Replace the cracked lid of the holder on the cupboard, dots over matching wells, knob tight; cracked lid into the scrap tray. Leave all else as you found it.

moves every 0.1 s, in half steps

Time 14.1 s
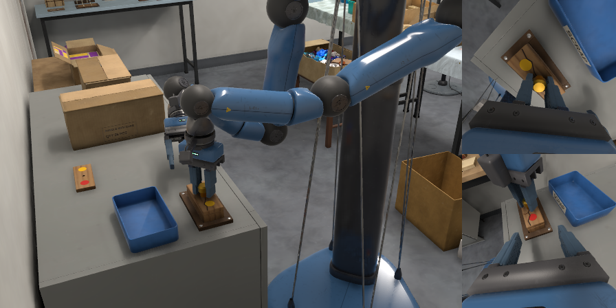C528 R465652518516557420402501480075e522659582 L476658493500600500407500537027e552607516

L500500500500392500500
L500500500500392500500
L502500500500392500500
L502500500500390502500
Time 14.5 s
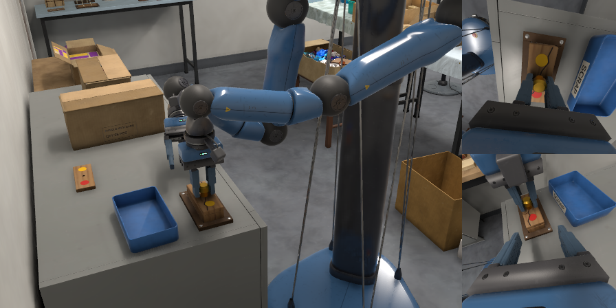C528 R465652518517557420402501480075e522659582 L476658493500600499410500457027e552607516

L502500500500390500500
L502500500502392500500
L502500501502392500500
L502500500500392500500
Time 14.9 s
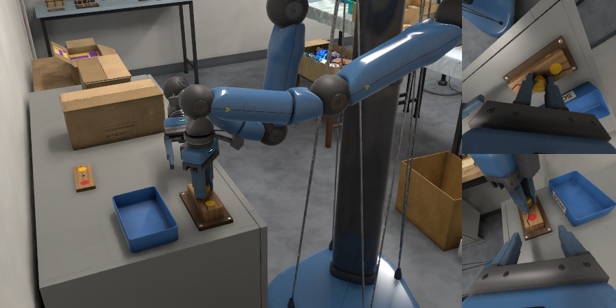C528 R465652518517557420402501480075e522659582 L476658493500600500471500404027e552607516

L502500500500392500500
L502500501500392500500
L502500501500390500500
L502500501500390500500
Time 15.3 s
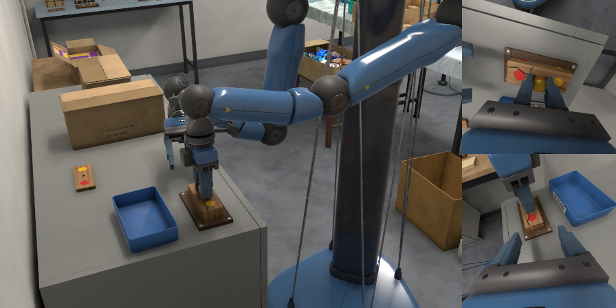C528 R465652518517557420402501480075e522659582 L476657493500600500550500414027e552607516

L502500501500392500500
L500500502500392500500
L500500502500392500500
L500500502500392500500
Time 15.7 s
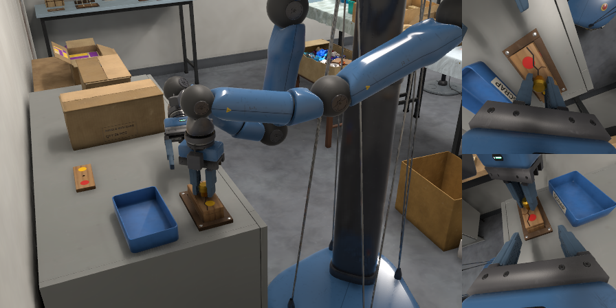C528 R465652518517557420402501480075e522659582 L476657493500600500598500478027e552607516

L500500502500392500500
L500500502500392500500
L500500502500392500500
L500500502500390500500
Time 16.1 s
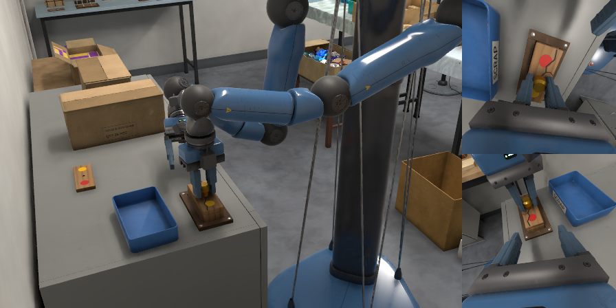C528 R465652518517557420402501480075e522659582 L476657493500600500588500547027e553607516

L499500502500390500500
L499500502500392500500
L499500502500392500500
L500500500500398500500
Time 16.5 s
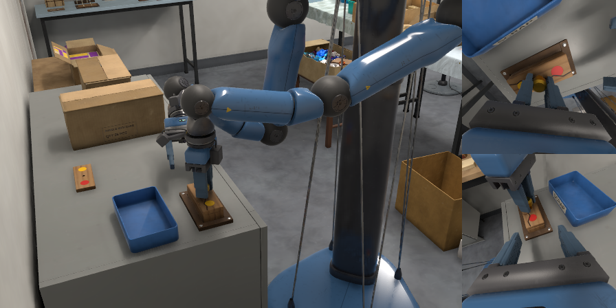C528 R465652518516557420402501480075e522659582 L476657493500600500515500599027e553607516

L500500500500438500500
L500500500500478500500
hold
hold
L500500500500502500510
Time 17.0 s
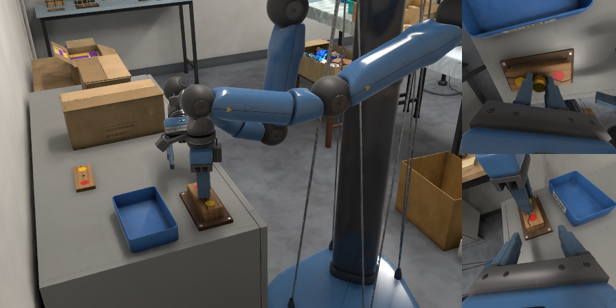C528 R465652518516557420402501480075e522659582 L476657493500600500497500600027e553607516

L500500500500502500508
L500500500500502500500
L500500500500510500500
L500500500500548500500
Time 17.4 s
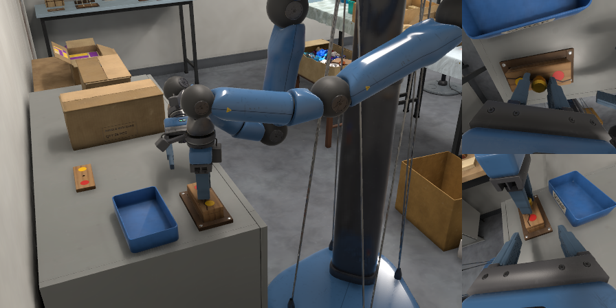C528 R465652518516557420402501480075e522659582 L476658493500600500499500600037e553608516

L500498500500588500500
L500498500500606500500
L500500500498608500500
L500500500498608500500
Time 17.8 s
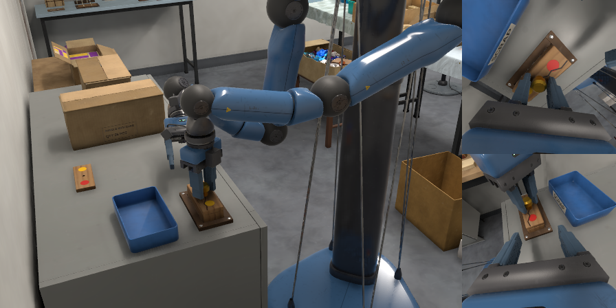C528 R465652518516557420402501480075e522659582 L476657493500600500559500580035e553607516

L500500500500610500500
L500498500500610498500
L502498500500610498500
L500500500500610500500
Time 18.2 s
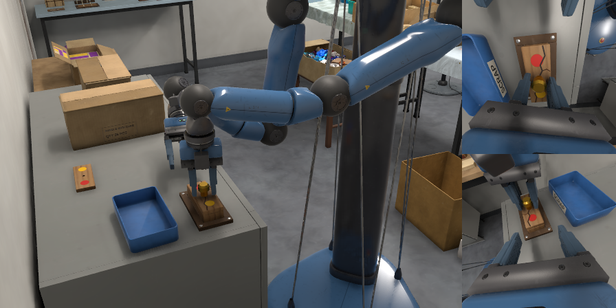C528 R465652518516557420402501480075e522659582 L476657493500600500600500500035e552607516

L500500500500608500500
L502500500500608500500
L500500500500610500500
L500500500500610500500
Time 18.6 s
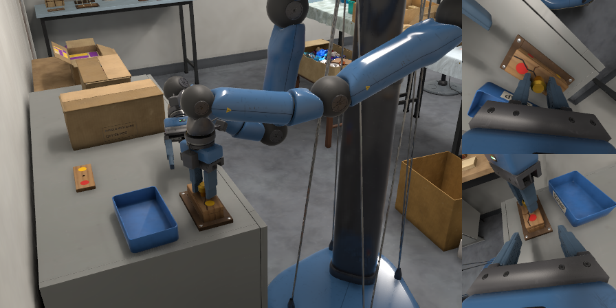C528 R465652518516557420402501480075e522659582 L476658493500600500575500434035e553607516

L500498502500610500500
L502498501500610500500
L500500500500608500500
L500500500500608500500
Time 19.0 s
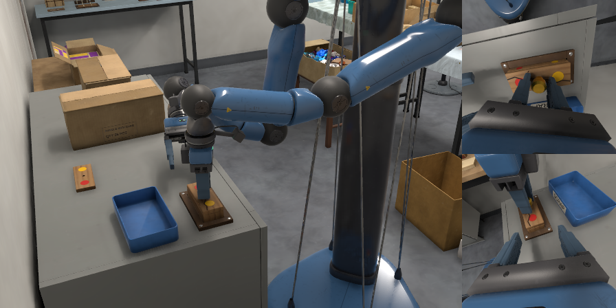C528 R465652518516557420402501480075e522659582 L476658493500600500491500400035e553607516

L500498500498610500500
L500500500498610500500
L500500500500610498500
L500498500500610498500
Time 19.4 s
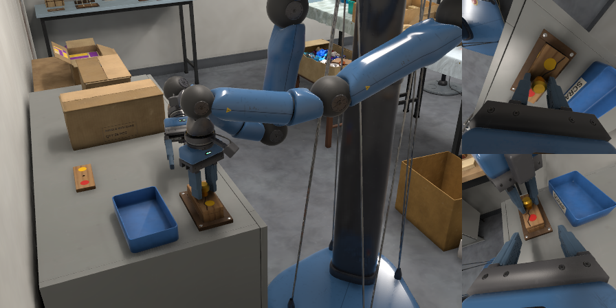C528 R465652518516557420402501480075e522659582 L476658493500600500421500439035e552607516

L500498500500610500500
L502502501500608500500
L502500500500608500500
L500500500500610500500
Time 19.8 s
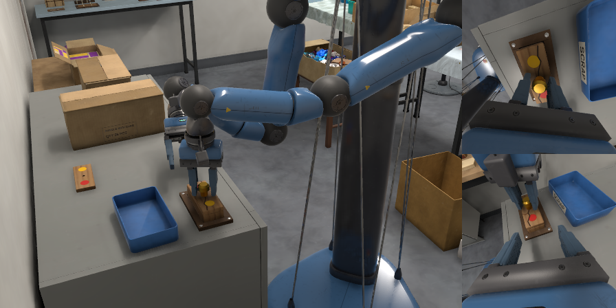C528 R465652518516557420402501480075e522659582 L476658493500600500400500507035e552607516

L500498500500602500480
L500500500500564500500
L500500500500518500500
L500498500500460500500
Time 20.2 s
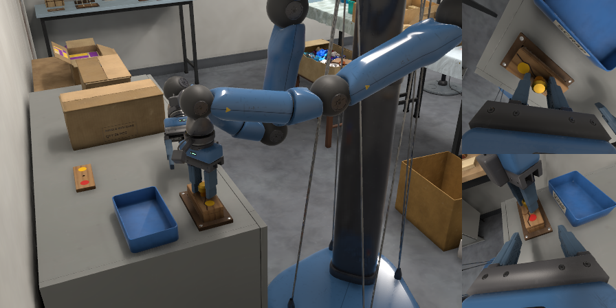C528 R465652518516557420402501480075e522659582 L476658493500600500421500562035e552607516

L500498500500414500500
L500500500500394500500
L502500500500390500500
L502500500500390500500
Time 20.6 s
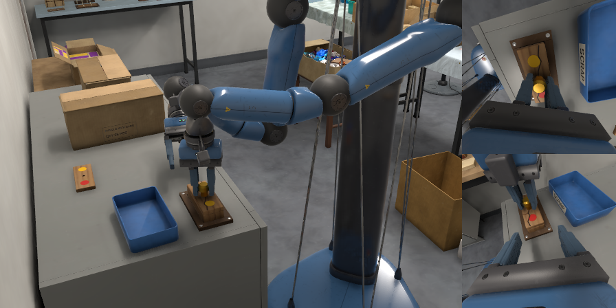C528 R465652518516557420402501480075e522659582 L476657493500600500400500493027e552607516

L500500500500390500500
L500500500500388500500
L500500500498390500500
L500500500498390500500
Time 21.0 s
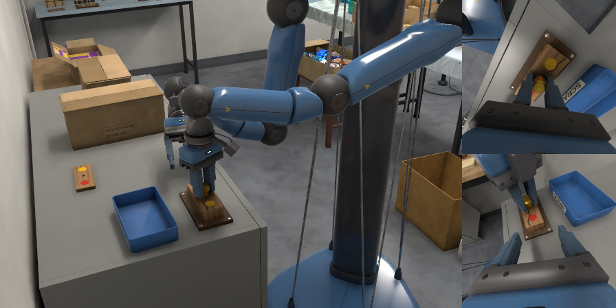C528 R465652518516557420402501480075e522659582 L476657493500600500438500421027e552607516

L500500500500390500500
L502500500500390500500
L502500500498390500500
L500500500500390500500
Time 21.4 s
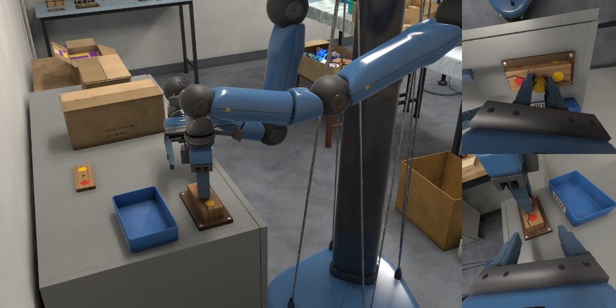C528 R465652518517557420402501480075e522659582 L476657493500600500507500400027e552607516

L500500500500390500500
L500500500500390500500
L500500500500390500500
L502500500500390500500
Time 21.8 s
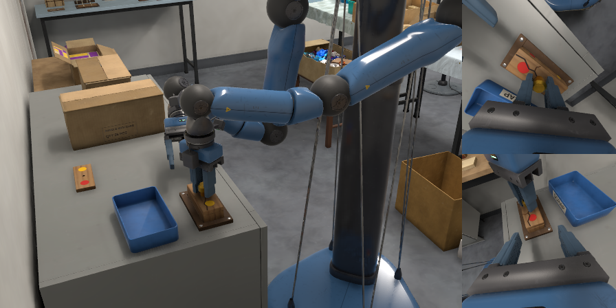C528 R465652518516557420402501480075e522659582 L476657493500600500578500438027e552607516

L502500500500390500500
L502500500500388500500
L502500500500390500500
L502500500500390500500
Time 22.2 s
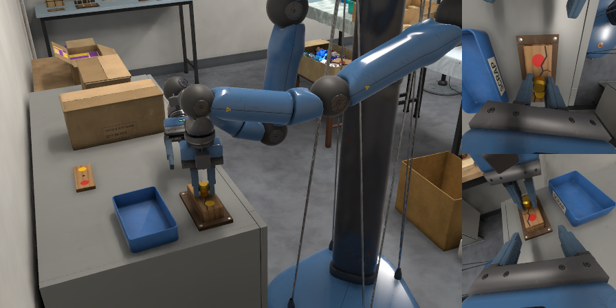C528 R465652518516557420402501480075e522659582 L476657493500600500596500526027e552607516

L500500500500390500500
L500500500500390500500
L502500500500390500500
L502500500500390500500
